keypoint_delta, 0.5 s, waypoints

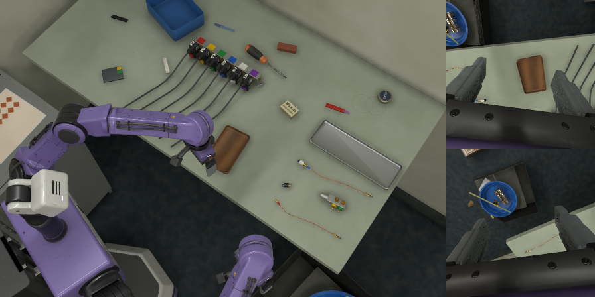R 50 1433 301, 0 100 0, -59 0 80, 94. L -98 1446 645, 0 100 0, -59 0 80, 94. Base. Camera 1714, -2 90 43, 100 2 0

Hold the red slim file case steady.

R501499503499500500499501500 L499500503500500499500500499 B552500506
